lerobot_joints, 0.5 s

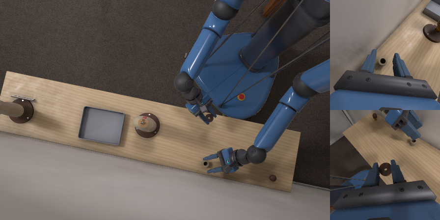R joints -22 3 85 49 -76 100, 412 97 119, -6 77 -64, 100 8 0, 32. L joints 19 -5 87 42 -47 121, 535 254 74, 72 -27 -64, -35 -94 1, 45. Torso joints 743. Base. Camera 608 40 1389, -5 -7 -100, -78 62 0
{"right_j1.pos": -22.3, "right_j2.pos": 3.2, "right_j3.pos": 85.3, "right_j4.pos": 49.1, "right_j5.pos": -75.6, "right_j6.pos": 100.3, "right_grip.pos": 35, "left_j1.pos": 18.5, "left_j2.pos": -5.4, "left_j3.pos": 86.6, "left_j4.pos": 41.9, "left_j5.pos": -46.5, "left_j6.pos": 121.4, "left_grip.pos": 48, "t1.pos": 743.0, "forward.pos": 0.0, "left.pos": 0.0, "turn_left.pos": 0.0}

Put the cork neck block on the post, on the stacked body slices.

{"right_j1.pos": -22.3, "right_j2.pos": 3.2, "right_j3.pos": 85.3, "right_j4.pos": 49.1, "right_j5.pos": -75.6, "right_j6.pos": 100.3, "right_grip.pos": 19, "left_j1.pos": 17.7, "left_j2.pos": -3.3, "left_j3.pos": 79.2, "left_j4.pos": 45.0, "left_j5.pos": -42.1, "left_j6.pos": 117.0, "left_grip.pos": 48, "t1.pos": 743.0, "forward.pos": -0.1, "left.pos": 0.0, "turn_left.pos": 0.0}
